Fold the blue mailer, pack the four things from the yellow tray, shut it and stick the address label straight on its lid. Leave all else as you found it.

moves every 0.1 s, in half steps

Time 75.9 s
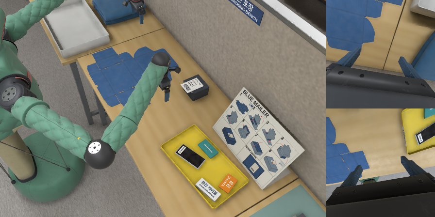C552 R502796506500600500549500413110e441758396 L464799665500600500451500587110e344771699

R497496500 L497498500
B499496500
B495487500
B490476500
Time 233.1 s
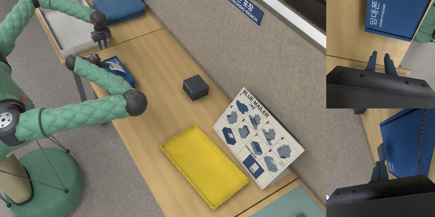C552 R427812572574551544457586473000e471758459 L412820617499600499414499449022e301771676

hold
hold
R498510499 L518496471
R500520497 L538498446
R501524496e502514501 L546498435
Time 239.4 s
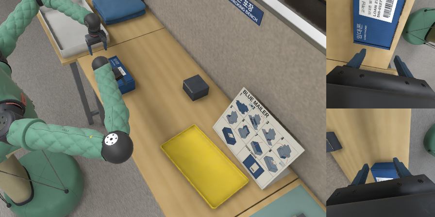C552 R447806522529594518420534451070e461738391 L407809600499600499414499449080e306767674

L447470585
L450470582e420496510
L468480549
L489492516
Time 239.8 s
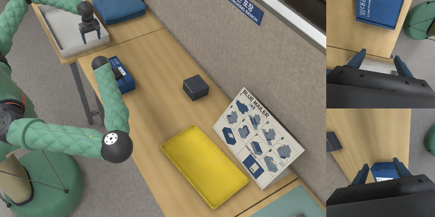C552 R447806523529594518420534451070e461737391 L398804615499600499414499449080e289766677

hold
hold
hold
hold
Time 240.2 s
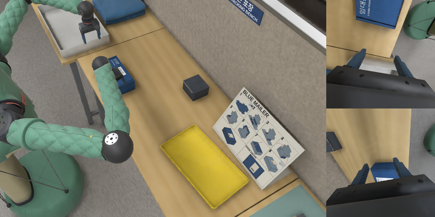C552 R447806523529594518419533451070e461737391 L398804616499600499414499449080e289766677

L497496498
L497496498
hold
hold
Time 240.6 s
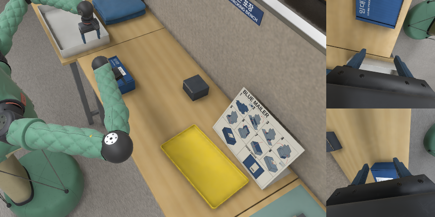C552 R447806523529594518420534451070e461737391 L397804616499600500414499449080e289766677

hold
hold
hold
hold
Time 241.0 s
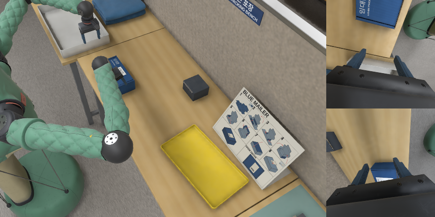C552 R447806523529594518420534451070e461737391 L397804616499600500414499449080e289766677

hold
hold
hold
hold
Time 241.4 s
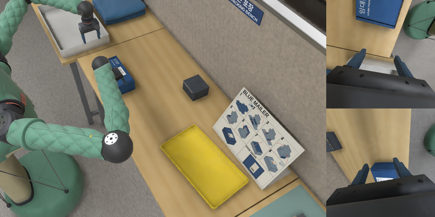C552 R447806523529594518420534451070e461737391 L397804616499600500414499449080e289766677

done
